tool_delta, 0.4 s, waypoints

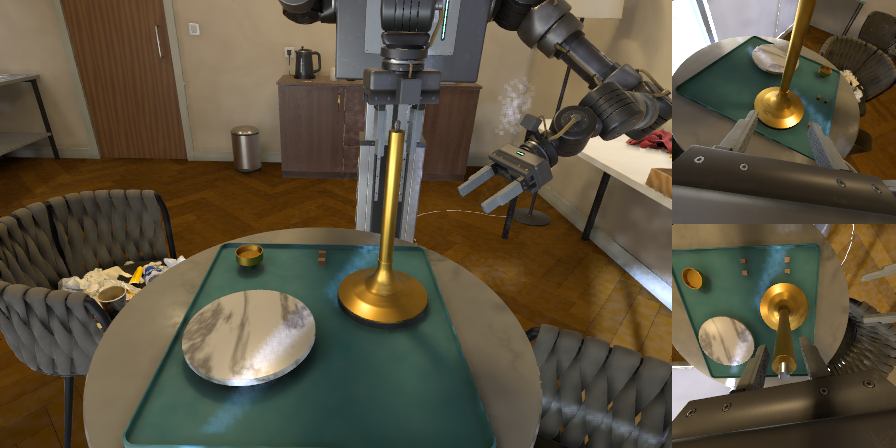R 102 188 648, 0 100 0, 98 0 19, 44. L 271 294 695, -81 55 -23, -27 0 96, 70. Base. Camera 1250, 1 46 89, 100 -2 0

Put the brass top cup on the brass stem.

R506492444500500461544 L500500500 B500500500
